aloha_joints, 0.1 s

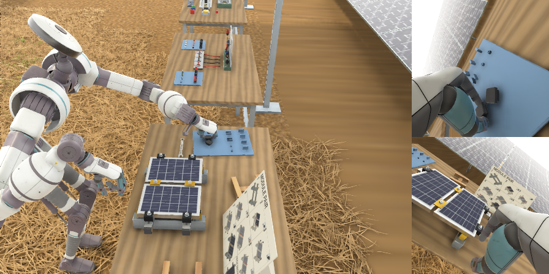R joints 1 57 58 134 73 -93 15, 443 -532 213, 0 0 -100, 100 -1 0, 23, tips 21 28 153, 22 89 155, 9 54 93. L joints 84 28 -64 99 14 -101 41, 806 136 29, 1 50 -87, -100 0 -1, 14, tips 21 -35 153, 23 -84 155, 9 -54 93. Torso joints 433. Base. Camera 801 -1632 1232, 0 83 -56, 100 2 2
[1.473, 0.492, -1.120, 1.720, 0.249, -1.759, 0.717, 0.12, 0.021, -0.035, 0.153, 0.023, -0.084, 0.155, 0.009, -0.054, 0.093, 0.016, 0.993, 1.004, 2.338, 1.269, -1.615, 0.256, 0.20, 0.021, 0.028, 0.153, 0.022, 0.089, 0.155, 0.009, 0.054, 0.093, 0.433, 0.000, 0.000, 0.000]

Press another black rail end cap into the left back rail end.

[1.472, 0.492, -1.120, 1.718, 0.250, -1.758, 0.716, 0.00, 0.022, -0.043, 0.151, 0.024, -0.073, 0.152, 0.009, -0.054, 0.090, 0.016, 0.994, 1.003, 2.338, 1.269, -1.615, 0.256, 0.20, 0.021, 0.028, 0.153, 0.022, 0.089, 0.155, 0.009, 0.054, 0.092, 0.433, 0.000, 0.000, 0.000]
